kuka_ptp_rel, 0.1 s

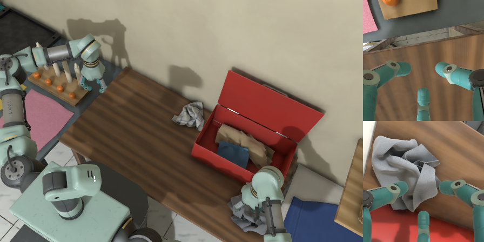R joints 121 78 -111 112 139 -119 -13, 385 -443 110, 0 0 -100, 7 100 0, 50, tips 0 -33 146, 29 17 147, -29 17 147. L joints 105 52 -100 92 -117 112 23, 517 328 106, 0 0 -100, 94 33 0, 40, tips 0 28 147, 24 -14 146, -24 -14 147. Torso joints 244. Base. Camera -84 -304 1232, 49 18 -85, 49 -87 10

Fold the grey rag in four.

R: PTP_REL {A1 0.03, A2 0.00, A3 -0.30, A4 0.75, A5 -0.33, A6 0.52, A7 3.76}
R: GRIP(50.1)
L: GRIP(40.2)
